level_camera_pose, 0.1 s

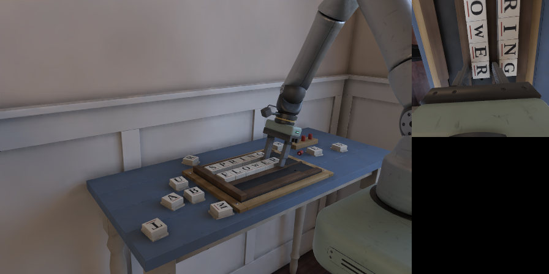R 224 375 914, -22 96 -15, -58 0 82, 54. Base. Camera 1212, 0 31 95, 100 -1 0
R556594479478596485442500582054 B500500500

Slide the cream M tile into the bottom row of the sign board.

R556590479478596485444500583054
